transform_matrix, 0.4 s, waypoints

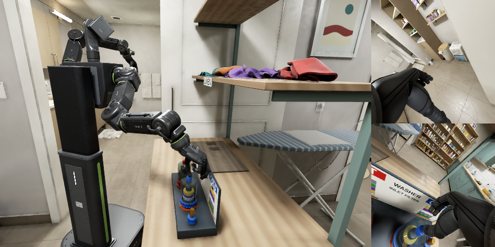R -261 -678 166, 0 0 -100, 14 -99 0, 28, tips 12 19 105, 20 59 105, 5 60 105, -9 34 54, -18 33 49. L 472 32 493, 0 0 -100, -100 0 0, 81, tips 13 10 103, 18 -89 104, 3 -90 105, -11 -90 102, -24 -88 86. Base. Camera -781 -802 493, 92 29 -27, 31 -95 2
right matrix: 0.990 0.142 0.004 -0.261 0.142 -0.990 0.001 -0.678 0.004 -0.001 -1.000 0.166; gripper: 0.028; thumb: 0.012 0.019 0.105; index: 0.020 0.059 0.105; middle: 0.005 0.060 0.105; ring: -0.009 0.034 0.054; little: -0.018 0.033 0.049
left matrix: 0.002 -1.000 -0.001 0.472 -1.000 -0.002 0.002 0.032 -0.002 0.001 -1.000 0.493; gripper: 0.081; thumb: 0.013 0.010 0.103; index: 0.018 -0.089 0.104; middle: 0.003 -0.090 0.105; ring: -0.011 -0.090 0.102; little: -0.024 -0.088 0.086
base: 0.000 0.000 0.000

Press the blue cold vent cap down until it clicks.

right matrix: 0.990 0.141 0.002 -0.260 0.141 -0.990 -0.001 -0.675 0.002 0.002 -1.000 0.151; gripper: 0.027; middle: 0.006 0.060 0.105; ring: -0.009 0.034 0.056
left matrix: 0.002 -1.000 -0.002 0.473 -1.000 -0.002 0.000 0.035 0.000 0.002 -1.000 0.493
